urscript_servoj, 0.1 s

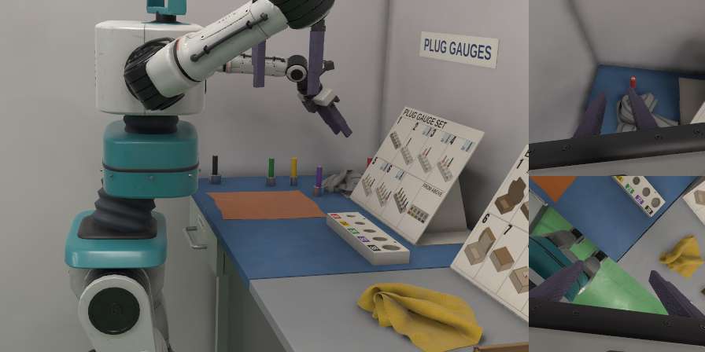R joints 124 36 -78 114 -51 105 -133, 300 -120 1198, 0 0 -100, 64 -77 0, 128. L joints 76 75 -79 83 60 -51 42, 608 582 986, 62 27 -73, 40 -92 0, 42. Torso joints 394. Base. Camera 42 -1530 1350, 15 96 -23, 99 -15 3
servoj([2.1558, 0.6213, -1.3678, 1.9905, -0.8936, 1.8294, -2.3247]) # right
rq_move(0) # right
servoj([1.3202, 1.3046, -1.3851, 1.4508, 1.0409, -0.8978, 0.7319]) # left
rq_move(171) # left
set_torso([0.394])
set_base([0.000, 0.000, 0.0000])

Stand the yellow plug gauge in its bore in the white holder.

servoj([2.1581, 0.6207, -1.3662, 1.9857, -0.8901, 1.8329, -2.3262]) # right
servoj([1.3803, 1.1210, -1.4559, 1.1945, 1.0775, -0.8470, 0.6645]) # left
set_torso([0.392])
set_base([0.000, 0.000, 0.0001])
